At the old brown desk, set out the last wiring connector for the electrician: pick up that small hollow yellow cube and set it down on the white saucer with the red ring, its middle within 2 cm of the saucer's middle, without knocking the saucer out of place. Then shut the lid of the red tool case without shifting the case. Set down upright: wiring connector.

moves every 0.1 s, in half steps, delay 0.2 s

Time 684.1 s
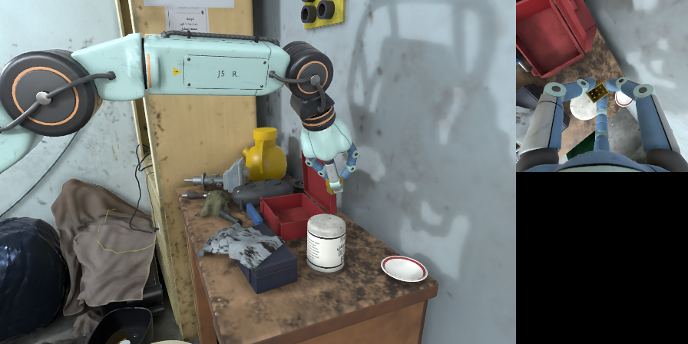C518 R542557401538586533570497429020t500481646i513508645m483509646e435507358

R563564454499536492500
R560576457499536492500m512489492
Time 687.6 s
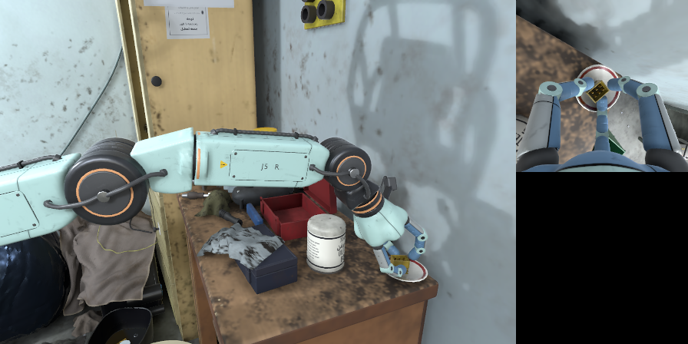C518 R566589382555582513532494406027t500477644i516510643m481511645e446536358

Ri507504503
Ri507504502
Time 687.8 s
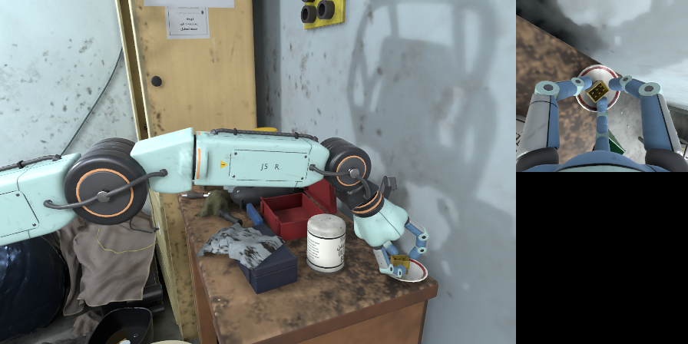C518 R566589382555582513532494406032t500473645i518511643m479512645e446536358

Ri505503501m497501501
Rm496501501
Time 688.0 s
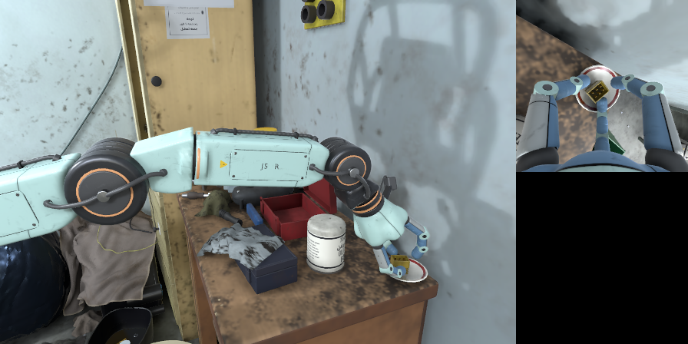C518 R566589382555582513532494406038t500471646i522513645m478513646e446536358

Rm495501501
hold
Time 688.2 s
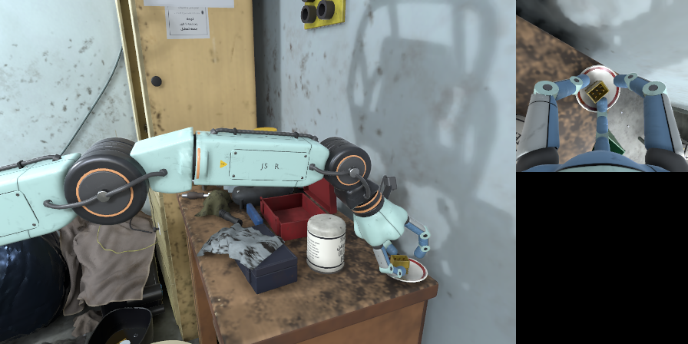C518 R566589382555582513532493406040t500471646i526515646m478513646e446536358

Rm496501501
Rm498500501
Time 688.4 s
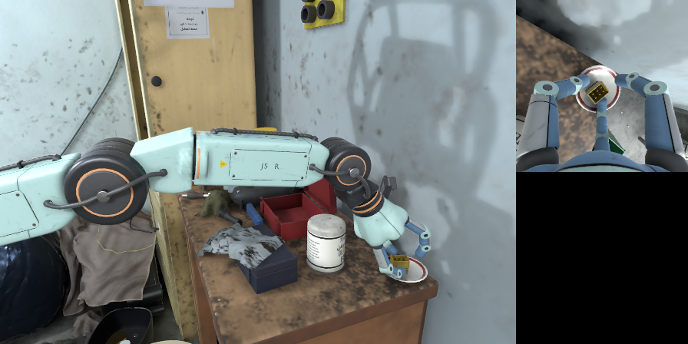C518 R566589382555582513532493406042t500471646i526515646m476514646e446536358

Rm500500501
Rm502499500
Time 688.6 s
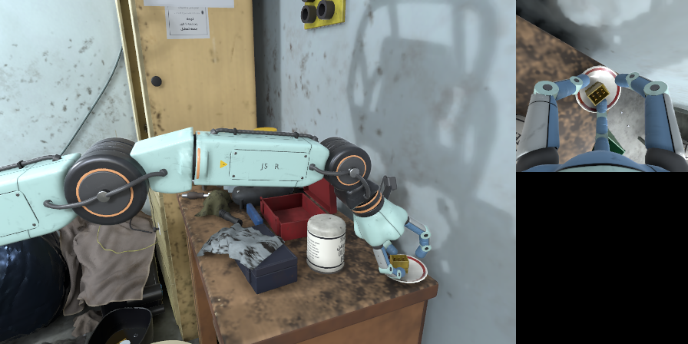C518 R566589382555582513532493406043t500471646i526515646m475514647e446536358

R500498500m503499499
R500494500m503499499
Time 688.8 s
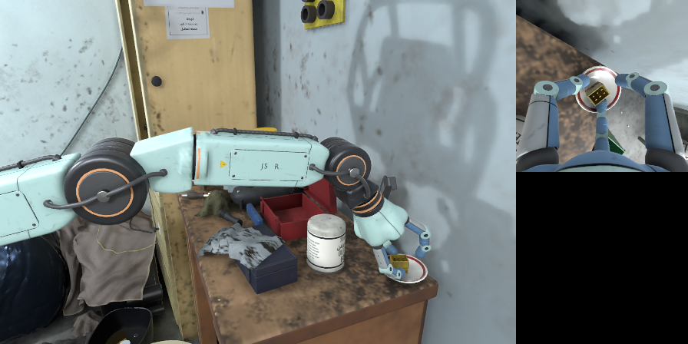C518 R566589382555582513532493406042t500471646i526515646m476514647e446536358

R499490498
R498486494m499500500
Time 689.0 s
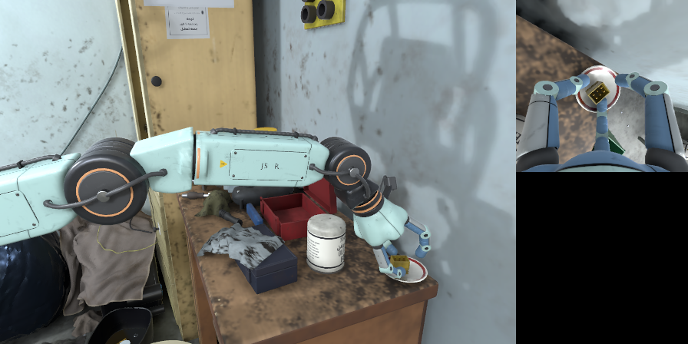C518 R566589382555582513532493406041t500471646i526515646m478513646e446536358

R494480496
R489468499t500499501i500500501
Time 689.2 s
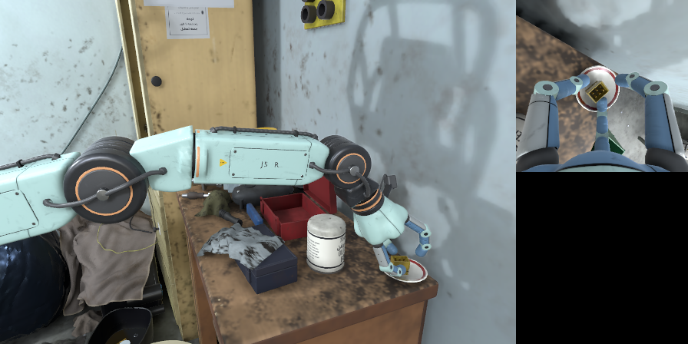C518 R566588382555582513532494406040t500471646i526515646m479513646e446534357

R481456506
R473446513499498498500
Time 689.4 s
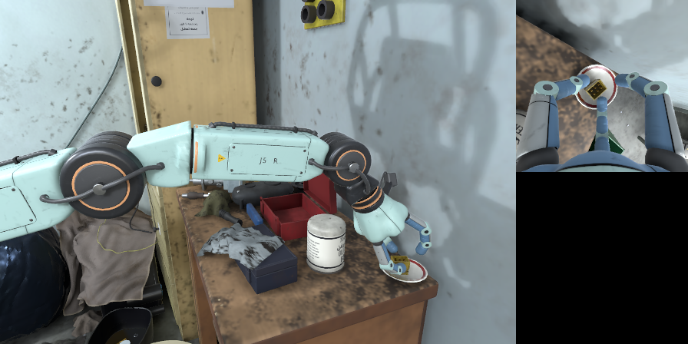C518 R565585382555582513532494406041t500471646i526515646m478513646e445530357

R461436523503496495500
R449428531505494490500
